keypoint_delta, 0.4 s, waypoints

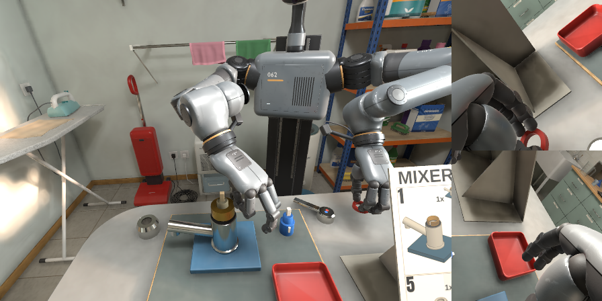R 37 308 326, 1 100 -2, 69 -2 -73, 68, tips 20 8 124, 28 93 125, 6 93 125, -13 40 66. L 315 365 403, 0 100 0, -4 0 100, 19, tips 17 -27 123, 25 -61 123, 6 -65 124, -13 -42 57. Base. Camera 453, -2 46 89, 100 4 0

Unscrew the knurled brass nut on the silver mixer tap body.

R456501484492500510508501493t500488499i500500500m500500500r500500500 L498501499501500485500500514t502488496i500505498m500508497r500500500 B500500498
